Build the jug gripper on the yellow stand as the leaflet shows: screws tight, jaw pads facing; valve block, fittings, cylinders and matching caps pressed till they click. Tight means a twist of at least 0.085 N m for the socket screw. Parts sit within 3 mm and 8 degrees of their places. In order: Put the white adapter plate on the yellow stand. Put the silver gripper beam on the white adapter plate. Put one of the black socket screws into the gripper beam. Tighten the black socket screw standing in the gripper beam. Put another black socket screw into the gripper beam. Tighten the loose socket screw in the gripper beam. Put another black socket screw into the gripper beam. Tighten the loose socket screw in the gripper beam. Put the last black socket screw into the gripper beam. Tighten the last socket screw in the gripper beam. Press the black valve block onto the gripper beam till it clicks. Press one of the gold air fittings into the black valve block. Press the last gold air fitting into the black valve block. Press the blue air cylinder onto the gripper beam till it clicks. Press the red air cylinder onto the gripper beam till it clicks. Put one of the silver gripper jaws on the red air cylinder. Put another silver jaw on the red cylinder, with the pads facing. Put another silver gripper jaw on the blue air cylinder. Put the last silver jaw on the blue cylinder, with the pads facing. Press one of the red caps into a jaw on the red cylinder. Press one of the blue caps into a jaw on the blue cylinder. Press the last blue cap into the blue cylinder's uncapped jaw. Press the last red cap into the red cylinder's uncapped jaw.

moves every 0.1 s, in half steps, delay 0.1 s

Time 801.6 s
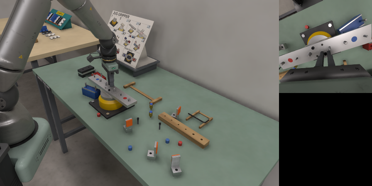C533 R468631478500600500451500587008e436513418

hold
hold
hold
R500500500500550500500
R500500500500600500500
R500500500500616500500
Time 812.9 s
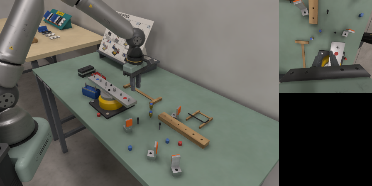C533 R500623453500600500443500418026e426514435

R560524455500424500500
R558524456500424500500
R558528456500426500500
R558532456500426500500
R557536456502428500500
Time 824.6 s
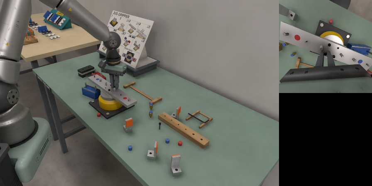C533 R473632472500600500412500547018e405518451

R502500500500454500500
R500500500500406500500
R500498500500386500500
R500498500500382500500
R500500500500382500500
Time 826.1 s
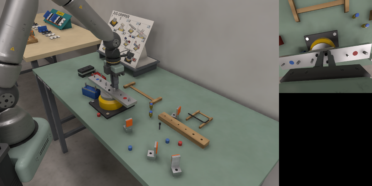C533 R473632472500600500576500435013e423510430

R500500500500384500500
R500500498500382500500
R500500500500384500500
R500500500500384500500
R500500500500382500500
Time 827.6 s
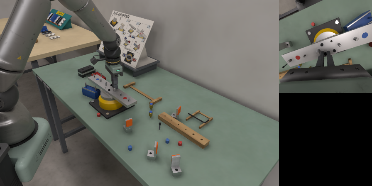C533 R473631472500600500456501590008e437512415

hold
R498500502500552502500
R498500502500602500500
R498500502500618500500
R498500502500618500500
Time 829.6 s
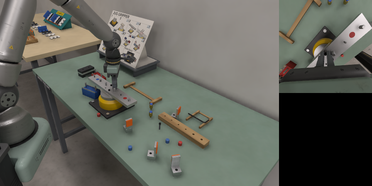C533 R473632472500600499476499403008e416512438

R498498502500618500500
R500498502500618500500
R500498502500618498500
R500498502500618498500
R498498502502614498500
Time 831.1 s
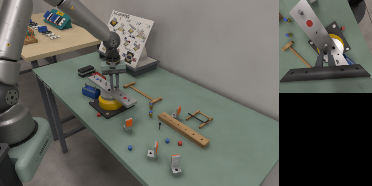C533 R473631472500600500408500460013e412513442

R502500500500384500500
R500500500500384500500
R500500500500382500500
R500500500500384500500
R500500500500384500500
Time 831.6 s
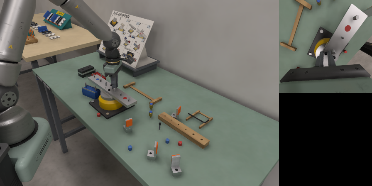C533 R473632472500600500497500400013e418511435

R500498500500382502500
R500498500500382502500
R500500500500384500500
R500502500500384500500
R500500500500382500500
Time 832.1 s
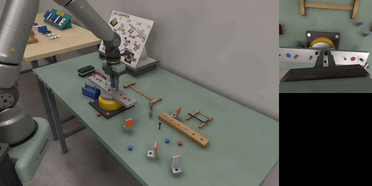C533 R473631472500600500583500444013e423510430

R500500500500382500500
R500500500500384500500
R500500500500384500500
R500500500500382500500
R500500498500382500500
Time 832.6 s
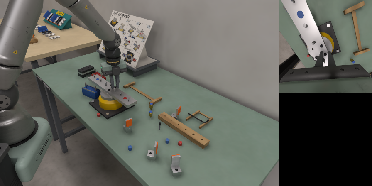C533 R473631472500600500587500550013e429510424

R500500500500384500500
R500500500500384500500
R500500500500386500500
R500500500500398500500
R500500500500418500487
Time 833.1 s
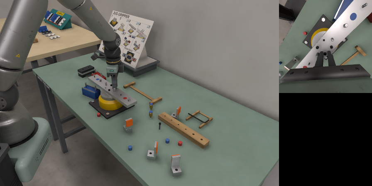C533 R473631472500600500493500600013e435511418

R500500500500454500500
hold
R498500502500498502500
hold
hold
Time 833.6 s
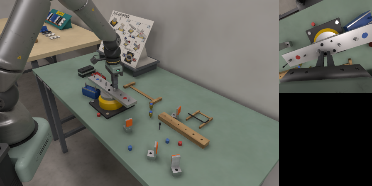C533 R473631472500600499455501589009e437512415

R498502502502550500500
R498502502502600500500
R498502502500618500500
R498500502500620500500
R498500502500618500500
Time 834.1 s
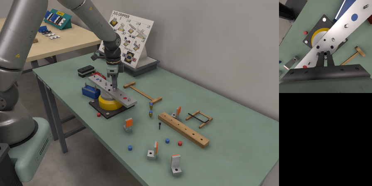C533 R473631472500600500524500597009e432511420

R498500502500618500500
R498500502500620500500
R498500502500620500500
R498500502500618500500
R498500502500620500500
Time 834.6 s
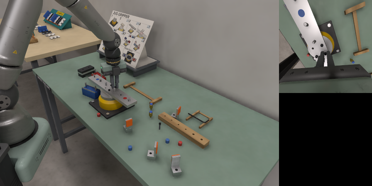C533 R473631472500600500595500532009e427510425

R498500502500620500500
R498500502500618500500e484502518
R498500502500618500500
R498500502500620500500
R498500502500620500500
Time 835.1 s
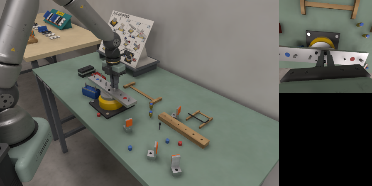C533 R473631472500600499561500421009e421511432

R498500502500618500500
R498500502500618500500
R498500502500620498500
R498500502500620498500
R498500502502618500500
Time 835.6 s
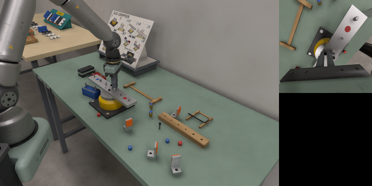C533 R473631472500600499455499411009e414512439

R498500502502618500500
R500500502500618500500
R500500502500618500500
R498500502500616498500
R498500502500604498500
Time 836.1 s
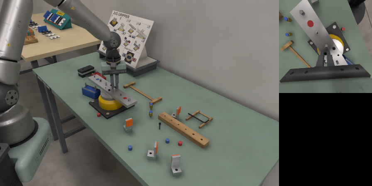C533 R473631472500600500400500501009e408515447

R498500502500584500510
R498500502500548500504
hold
R500500500500502500500
R500500500500492500500
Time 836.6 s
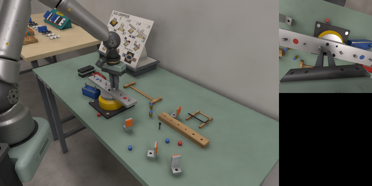C533 R473631472500600499413500550013e405517451

R500500500500450500500
R500500500500406500500
R502498500500386502500
R500500500500382502500
R500500500502382500500
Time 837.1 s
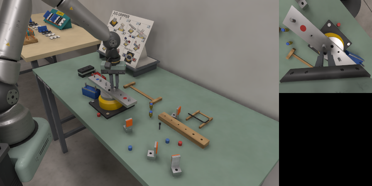C533 R473631472500600499400500492013e409515446

R500500498500384500500
R500498500500384500500
R500500502500382502500
R500500500500382502500
R500500500500384500500
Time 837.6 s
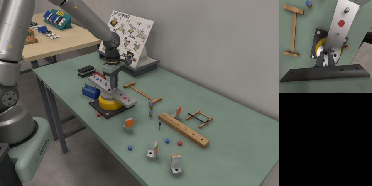C533 R473631472500600500464500407013e416512438

R500500500500384500500
R500500500500382500500
R502500500500382500500
R500500500500384500500
R500500500500384500500
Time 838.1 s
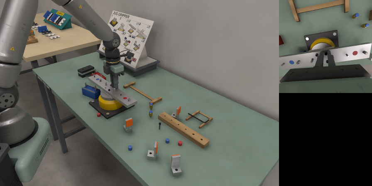C533 R473631472500600500568500427013e421510431

R500500500500382500500
R500500500500382500500
R500500500500384500500
R500500500498384500500
R500500500498382500500
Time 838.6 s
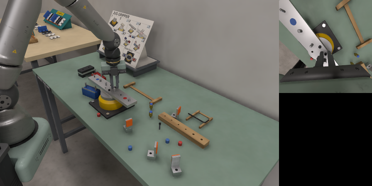C533 R473631472500600500592500540013e428510424

R500500500500382502500
R500500498500384502500
R500500500500384500500
R500500500500386500500e526506472
R500500500500398500500
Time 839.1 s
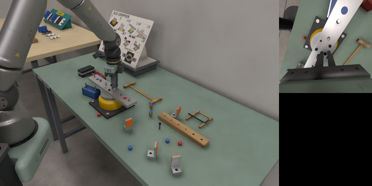C533 R473631472500600499504501600013e435511418

R500500500500418500487
R498500500500454500500
R500500502502484502500
hold
hold
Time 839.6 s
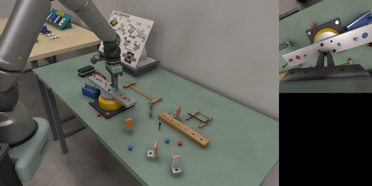C533 R473631472500600500455500589009e438512415

hold
R498500502500552500500
R498500502500602500500
R498500502500616500500
R498500502500618500500
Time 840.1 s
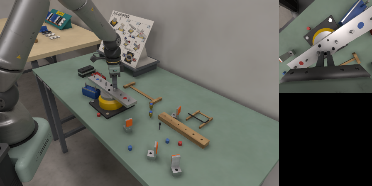C533 R473631472500600500502500600009e434511418

R498500502500620498500
R498500502500620498500
R498500502500620500500
R498500502502620500500
R498500502500618500500
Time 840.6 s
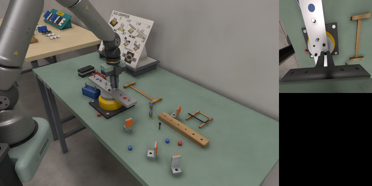C533 R473631472500600499586500552009e429510424

R498500502500618500500
R498500502500620500500
R498500502502620500500
R498500502502618500500
R498500502500618500500
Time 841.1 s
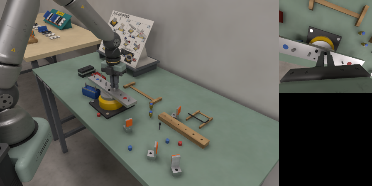C533 R473631472500600499584500445009e423510430

R498500502500620500500
R498500502500620500500
R498500502500618500500
R498500502500618500500
R498500502502620500500
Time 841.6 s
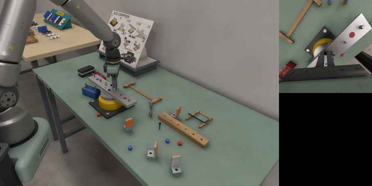C533 R473631472500600499477499403009e416512438

R498500502500620498500
R498500502500618500500
R498500502502618500500
R498500502500620500500
R498500502500616500500
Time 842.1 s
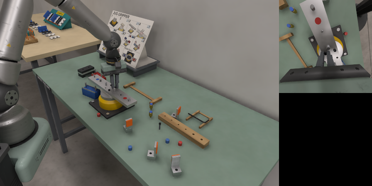C533 R473631472500600500405500468009e410514444

R498500502500602498500e479512523
R498500502500584498510
R498500502500550500504
hold
R502498500
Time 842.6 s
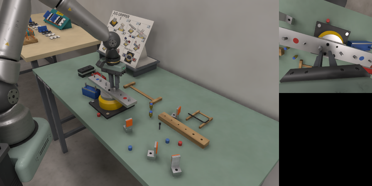C533 R473632472500600499413500549013e405517450

R500498500500492500500
R500500500500450500500
R500500500500406500500
R500500500500386500500
R500500500500384500500
